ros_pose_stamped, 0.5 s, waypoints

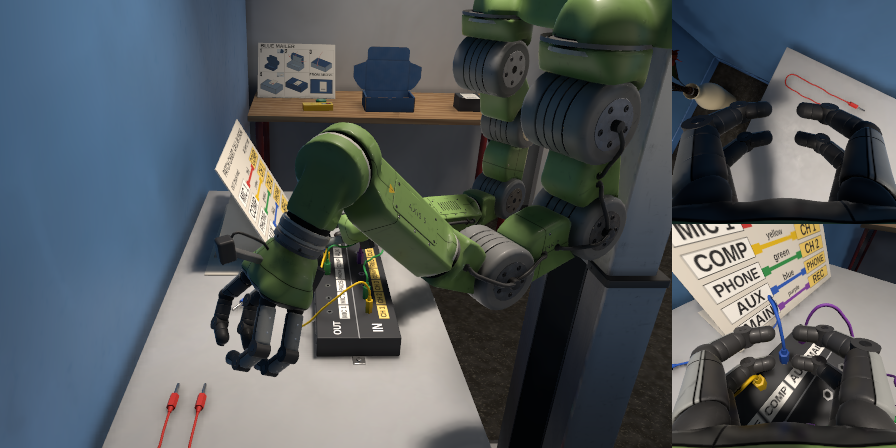R 395 -248 108, 58 -69 -44, -76 -65 3, 16, tips 19 -16 131, 18 16 130, -18 16 130, -18 -18 131. L 528 401 260, 45 20 -87, 41 -91 0, 23, tips 18 20 130, 18 -20 130, -18 -20 131, -18 20 131. Base. Camera 452 921 678, -6 -90 -43, -100 5 3
right_pose: {position: {x: 0.3948, y: -0.2483, z: 0.1079}, orientation: {x: 0.774, y: -0.347, z: 0.476, w: 0.230}}
right_gripper: {position: 0.0160}
right_thumb: {thumb_x: 0.0186, thumb_y: -0.0158, thumb_z: 0.1308}
right_index: {index_x: 0.0184, index_y: 0.0162, index_z: 0.1305}
right_middle: {middle_x: -0.0184, middle_y: 0.0156, middle_z: 0.1304}
right_ring: {ring_x: -0.0184, ring_y: -0.0179, ring_z: 0.1305}
left_pose: {position: {x: 0.5276, y: 0.4013, z: 0.2596}, orientation: {x: -0.945, y: -0.204, z: -0.250, w: 0.054}}
left_gripper: {position: 0.0235}
left_thumb: {thumb_x: 0.0182, thumb_y: 0.0197, thumb_z: 0.1305}
left_index: {index_x: 0.0184, index_y: -0.0198, index_z: 0.1303}
left_middle: {middle_x: -0.0184, middle_y: -0.0202, middle_z: 0.1307}
left_ring: {ring_x: -0.0184, ring_y: 0.0202, ring_z: 0.1308}
base: {forward: 0.0000, left: 0.0000, turn_left: 0.000}

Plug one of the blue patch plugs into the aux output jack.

right_pose: {position: {x: 0.3914, y: -0.2436, z: 0.1130}, orientation: {x: 0.773, y: -0.348, z: 0.477, w: 0.232}}
right_gripper: {position: 0.0162}
right_thumb: {thumb_x: 0.0187, thumb_y: -0.0158, thumb_z: 0.1308}
right_index: {index_x: 0.0184, index_y: 0.0165, index_z: 0.1307}
right_middle: {middle_x: -0.0184, middle_y: 0.0154, middle_z: 0.1304}
right_ring: {ring_x: -0.0184, ring_y: -0.0147, ring_z: 0.1301}
left_pose: {position: {x: 0.5276, y: 0.4015, z: 0.2595}, orientation: {x: -0.945, y: -0.204, z: -0.250, w: 0.053}}
left_index: {index_x: 0.0184, index_y: -0.0201, index_z: 0.1304}
left_middle: {middle_x: -0.0184, middle_y: -0.0204, middle_z: 0.1307}
left_ring: {ring_x: -0.0184, ring_y: 0.0204, ring_z: 0.1308}
base: {forward: 0.0001, left: -0.0001, turn_left: 0.000}
